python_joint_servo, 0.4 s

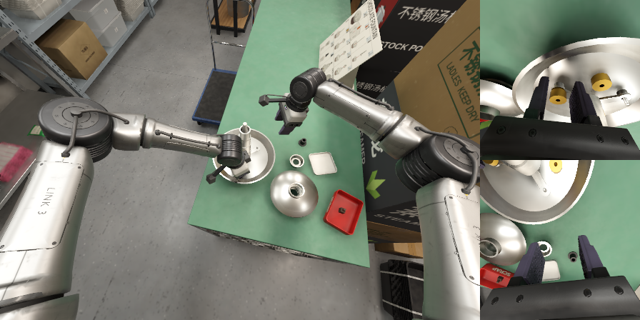R joints 81 26 -89 74 92 -78 -55, 621 -124 189, -4 19 -98, 98 20 0, 52. L joints 88 18 -119 99 78 -50 25, 484 19 89, 9 -17 -98, 88 48 0, 33. Torso joints 468. Base. Camera 221 4 716, 43 3 -90, 6 -100 0
right.servo_j([1.417, 0.462, -1.559, 1.284, 1.610, -1.366, -0.969])
right.gripper.move(0.052)
left.servo_j([1.543, 0.317, -2.085, 1.732, 1.359, -0.880, 0.439])
left.gripper.move(0.033)
torso.move(0.468)
base.move(0.000, 0.000, 0.000)

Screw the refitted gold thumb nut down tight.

left.servo_j([1.531, 0.312, -2.069, 1.750, 1.289, -0.921, 0.706])
